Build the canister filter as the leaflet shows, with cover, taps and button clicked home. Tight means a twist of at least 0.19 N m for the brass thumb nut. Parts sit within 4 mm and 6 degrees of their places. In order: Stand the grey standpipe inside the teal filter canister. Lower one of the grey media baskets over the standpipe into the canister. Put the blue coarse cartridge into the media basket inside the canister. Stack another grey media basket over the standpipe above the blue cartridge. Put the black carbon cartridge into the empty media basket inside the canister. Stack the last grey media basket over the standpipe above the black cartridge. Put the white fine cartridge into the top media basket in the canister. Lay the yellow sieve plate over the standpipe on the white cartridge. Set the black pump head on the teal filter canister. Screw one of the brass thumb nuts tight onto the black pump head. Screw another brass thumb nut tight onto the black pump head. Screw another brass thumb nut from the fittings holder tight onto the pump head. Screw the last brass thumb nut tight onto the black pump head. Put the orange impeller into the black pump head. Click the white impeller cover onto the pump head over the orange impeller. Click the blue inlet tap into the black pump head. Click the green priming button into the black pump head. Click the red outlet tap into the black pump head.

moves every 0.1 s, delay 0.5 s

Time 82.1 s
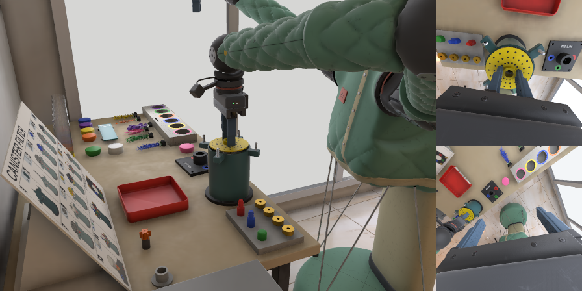C522 R484509545500600500497500600110e519491660 L506585466500600500472500596027e568508358

hold
hold
hold
L501499501
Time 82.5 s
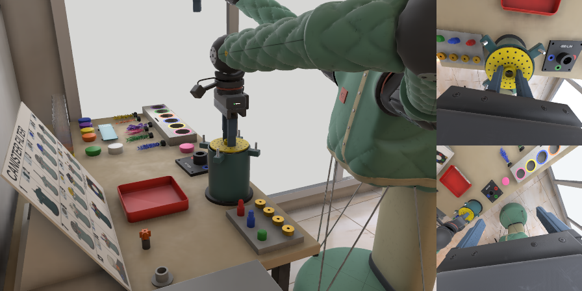C522 R484509545500600500497500600110e519491660 L506585466500600500472500596027e568508358

L500500501
L500501501
L501503500501500500500
L501504500
L501505500
L501504501
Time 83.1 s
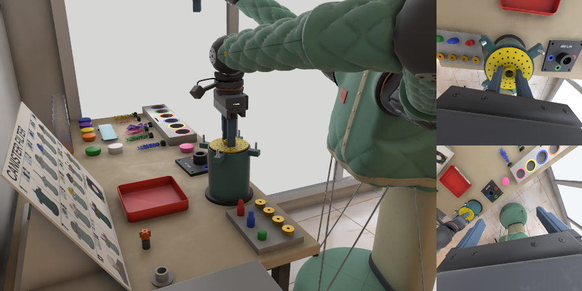C522 R484509545500600500497500600110e519491660 L506585466500600500472500596027e567508358

L501504501
L501503501
L501501501500500500511
hold
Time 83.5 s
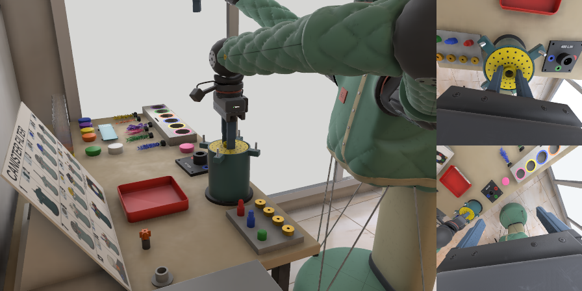C522 R484509545500600500497500600110e519491660 L506587466500600501472499596027e567509358

hold
hold
hold
hold
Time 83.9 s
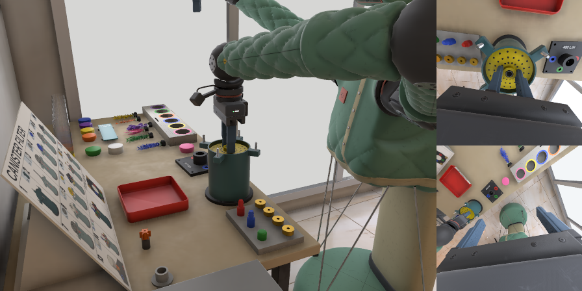C522 R484509545500600500497500600110e519491660 L506589466500600501472499596027e566510358

L500491502
L499483505500500500522
L494480517e484485517
L487483531e471480527
L480487547499500500500e455479540
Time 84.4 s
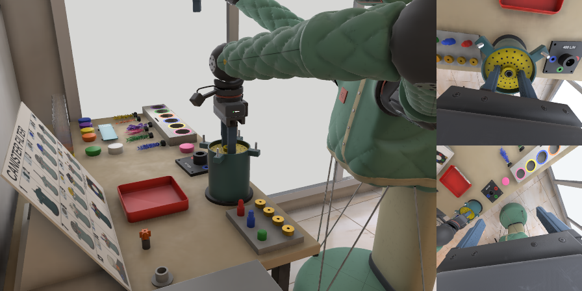C522 R484509545500600500497500600110e519491660 L506589466500600501472499596038e566510358

L476493556e447482549
L473498561e445485554
L474503560500500501500e448491554
L478516552e453501549
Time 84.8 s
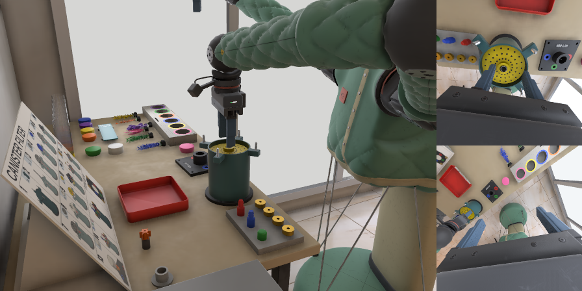C522 R484509545500600500497500600110e519491661 L504584471500600501472499596060e565507360

L482528543
L487542530
L492549518500500501500e470524523
L496544507e479522514
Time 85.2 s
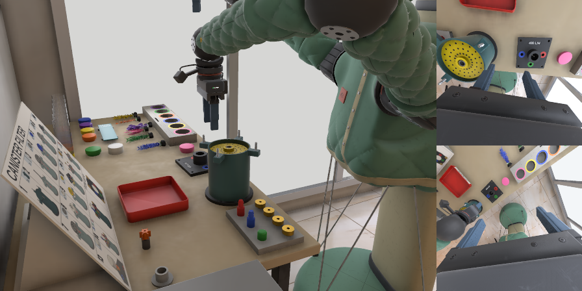C522 R484509545500600500497500600110e519491660 L493582494501600500472500596060e545498379

L500530501e487518506
L502514499e493512501
L502504499
hold
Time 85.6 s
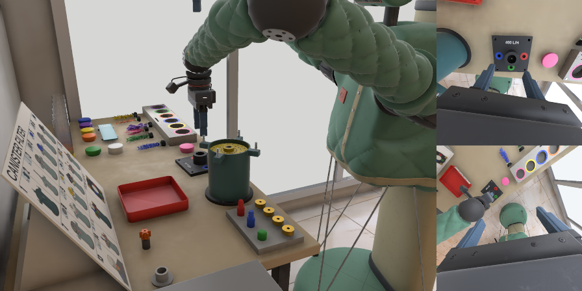C522 R484509546500600500497500600110e519491660 L485596511500600500472500596060e528500397

hold
hold
hold
L501498499
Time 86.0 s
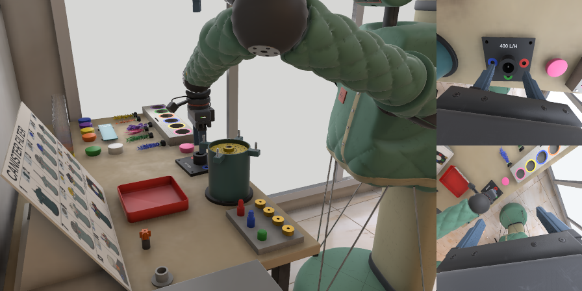C522 R484509546500600500497500600110e520491660 L485607512500600500472500596060e523506401

L501498498
L501498498
hold
hold
L501508499
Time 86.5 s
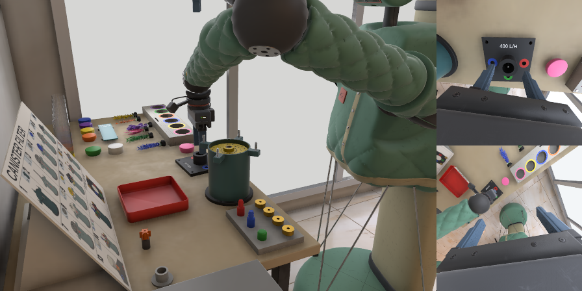C522 R484509546500600500497500600110e520491661 L485607512500600500472500596060e523506401

L501517498
L501521497
L501518498
L501510499
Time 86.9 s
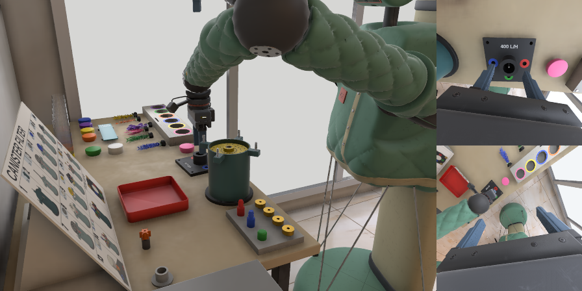C522 R484509546500600500497500600110e520491661 L485607512500600500472500596060e523506400

hold
hold
L501499499500500500478
Le498502502
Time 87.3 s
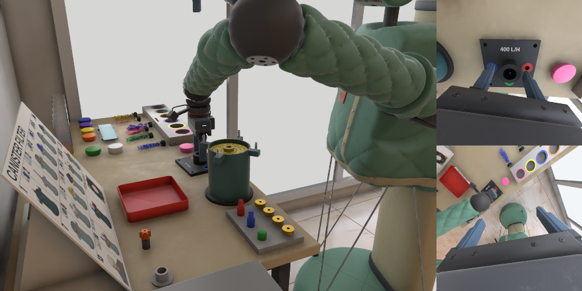C522 R484509546500600500497500600110e520491660 L485614511500600500472500596060e521509400

hold
hold
hold
hold
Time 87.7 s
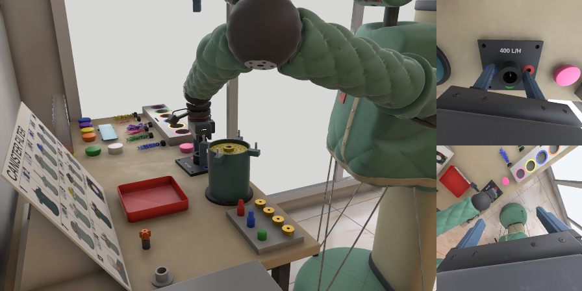C522 R484509546500600500497500600110e520491661 L485616511500600500472500596060e520511401

L501487500
L502473499
L503457497500501500500e511484493
L504445494500502500500e516479490
L506438489500503501500e521478486
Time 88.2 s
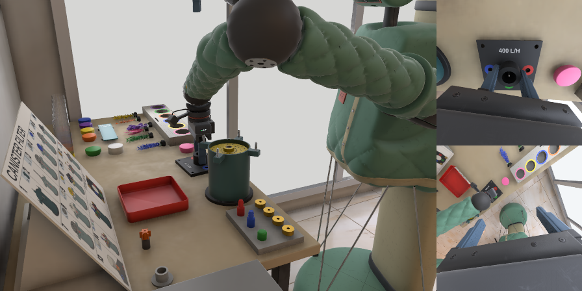C522 R484509546500600500497500600110e520491660 L485616511500600500472500596043e520510401

L508440483500503500500e525481481
L511444475500503500500e529485476
L515449468500503500500e532490471
L519454460500503500500e537495464
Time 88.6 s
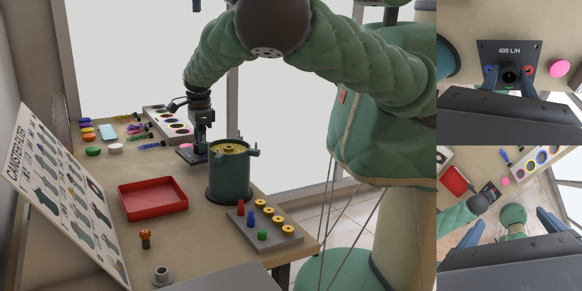C522 R484509546500600500497500600110e520491661 L485604510500600500473500596043e524506399

L522463454500503500500e540501461
L524471450500503500500e542507460
L525477448e544513459
L524487451500502499500e540517463
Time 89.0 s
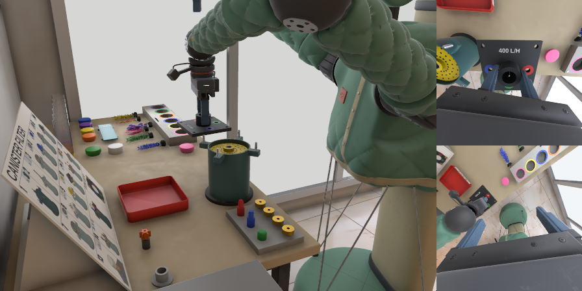C522 R484509546500600500497500600110e520491661 L488583504500600500477500597043e535496391

L520499459499502499500e531519470
L513513472499502500500e518519479
L508524483e506518488
L504527493e497515494
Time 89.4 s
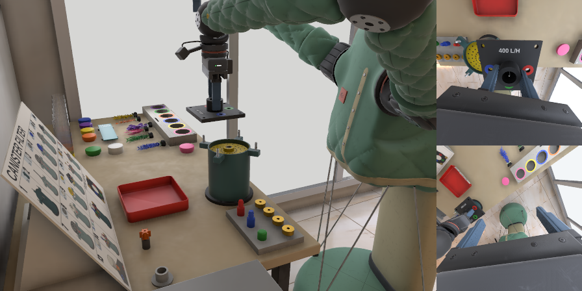C522 R484509545500600500497500600110e520491661 L498566482499600500481500598043e554495374

L502522498e493512498
L501512501e493506501
hold
hold
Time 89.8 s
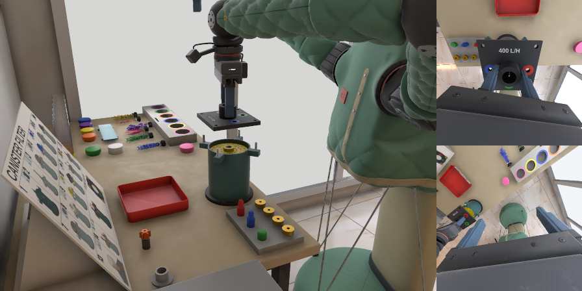C522 R484509545500600500497500600110e520491660 L505566468500600500484500599043e569502360

hold
hold
hold
L501498502
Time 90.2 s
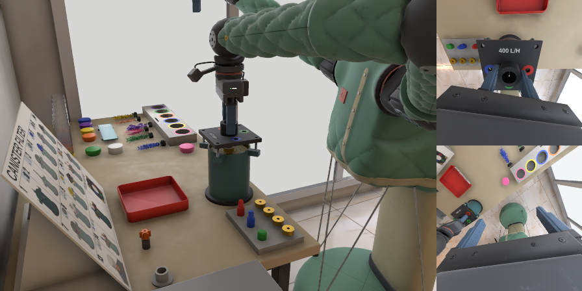C522 R484509545500600500497500600110e519491660 L506576466500600500484500599043e569506358

L501498503
hold
hold
hold
L501498500
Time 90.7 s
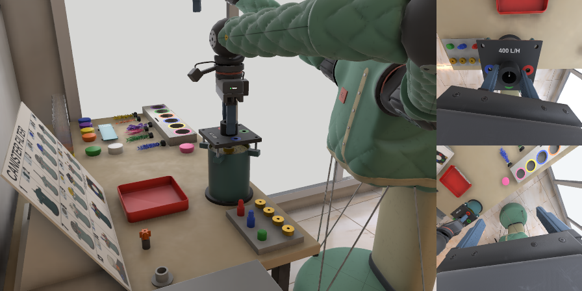C522 R484509545500600500497500600110e519491660 L506576466500600500484500599043e569506358

L501499500
L501500500
L500502501
L501503501
L501504501
L501503501
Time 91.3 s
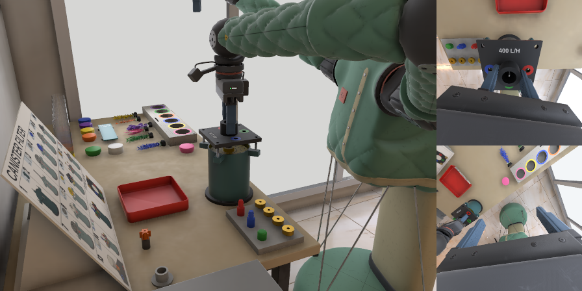C522 R484509545500600500497500600110e519491660 L506576466500600500484500599043e569506358

L501503501
L501503501
L501504501
L501503501
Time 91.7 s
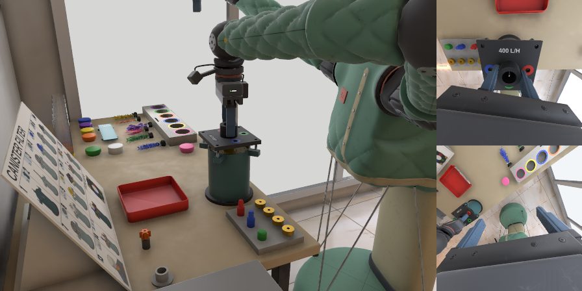C522 R484509545500600500497500600110e519491660 L506578466500600500484500599043e568507358

L501501501
L501500501500500500511
hold
hold
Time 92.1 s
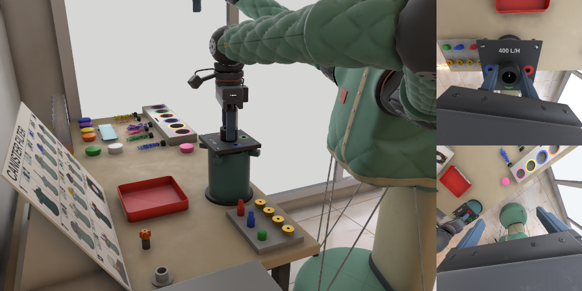C522 R484509545500600500497500600110e519491660 L506580466500600499484500599043e568508358

hold
hold
hold
L501488501
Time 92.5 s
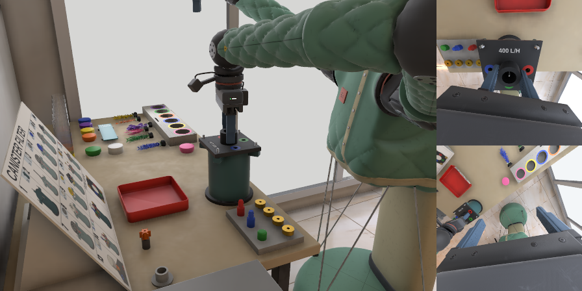C522 R484509545500600500497500600110e519491660 L506582466500600500484500599043e567509358

L502477500e503492502
L505471496e508491500
L509472491500502500487e513496495
L514479483500512501500e520507487
L519487476500525503500e528517480
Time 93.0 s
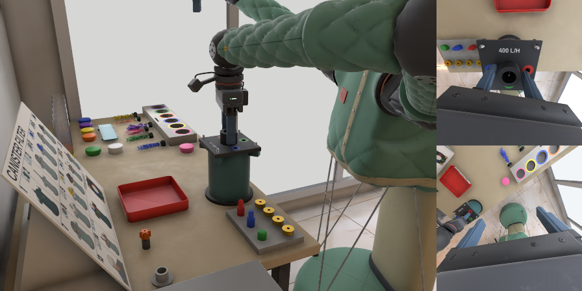C522 R484509545500600500497500600110e519491660 L506582466500600500484500599054e567509358

L521494473500535504500e531525477
L522499474501541504500e533530477
L520508477501544503500e531534478
L517516480501543503500e528534481
